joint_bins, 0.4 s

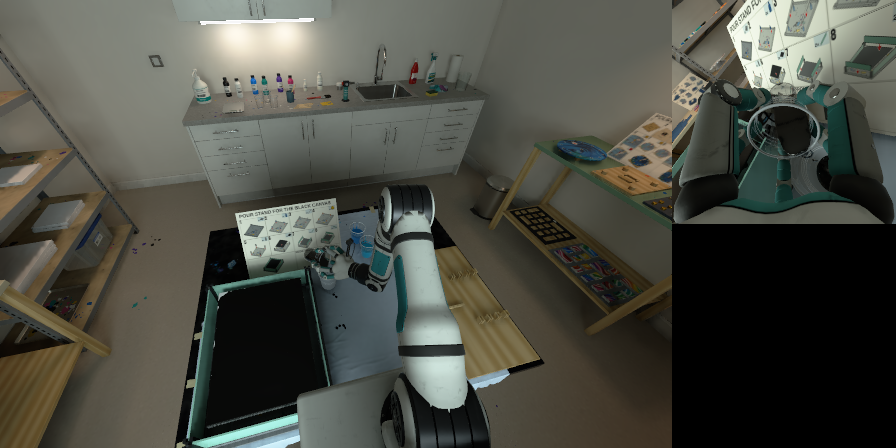R joints 11 62 111 124 72 7, 654 83 155, 71 66 -24, -18 -16 -97, 61, tips 0 -38 146, 36 -12 146, 22 31 146, -23 32 146, -36 -12 146. Torso joints 771. Base. Camera 23 168 961, 70 -16 -70, -23 -97 0

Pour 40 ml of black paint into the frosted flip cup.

129 130 127 128 131 128 74 128 128 128 128 128 128 128 128 128 128 128 128 128 128 128 128 128 128 128
